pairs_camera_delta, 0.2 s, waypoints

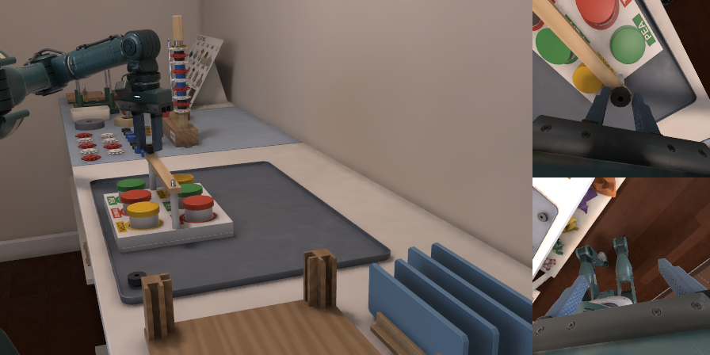R -415 -45 715, 2 96 29, -27 28 -92, 110. L -251 -72 1348, 2 96 29, -84 -14 53, 36. Base. Camera 448, -2 -96 -29

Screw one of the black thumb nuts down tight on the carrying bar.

R: position x=+0 y=+0 z=+0 | L: position x=+0 y=+0 z=+1 rotation rx=-0.6 ry=-27.8 rz=-8.3 | base forward=+0 left=+0 turn_left=+0.0
